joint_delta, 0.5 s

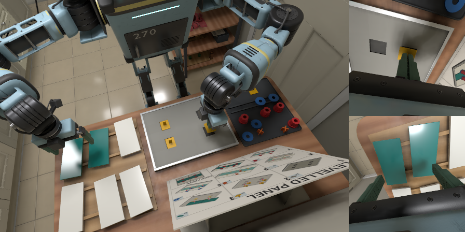R joints 118 71 -92 107 91 -90 37, 464 -402 106, 1 0 -100, 2 100 0, 110. L joints 113 22 -93 90 88 -86 -23, 522 73 60, 0 0 -100, 100 -1 0, 1. Torso joints 420. Base. Camera 811 -108 701, -50 9 -86, 30 95 -7

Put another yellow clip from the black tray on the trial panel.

R500500500500500500499500 L491488497484490509498499 B500500500
